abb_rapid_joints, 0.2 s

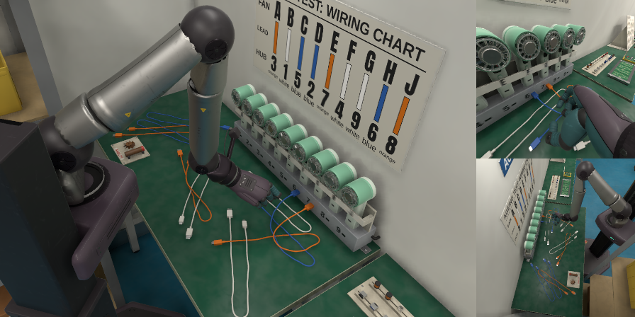R joints 60 57 12 124 26 -51 33, 342 -360 73, 50 -15 -86, -27 -96 1, 17, tips 17 25 107, 17 69 108, 6 44 74, -10 40 66, -22 39 60. Torso joints 781. Base. Camera -459 -472 901, 73 17 -66, 24 -97 1
MoveAbsJ [59.6,57.2,11.9,123.5,26.3,-51.3,32.7], vmax, fine, tool0;
g_MoveTo 16.5;
Set_thumb [16.6,24.8,106.5];
Set_index [17.0,68.8,107.5];
Set_middle [6.5,43.8,74.4];
Set_ring [-9.8,40.5,65.7];
Set_little [-21.6,38.8,59.6];
Set_torso [780.8];
Set_base [0.0,0.0,0.0];

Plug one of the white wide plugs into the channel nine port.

MoveAbsJ [59.8,55.2,11.3,125.1,7.8,-45.6,27.5], vmax, fine, tool0;
g_MoveTo 17.0;
Set_index [16.9,68.6,107.4];
Set_middle [6.5,43.8,74.2];
Set_ring [-9.8,40.6,65.7];
Set_little [-21.4,38.8,59.6];
Set_base [0.1,-0.1,0.0];
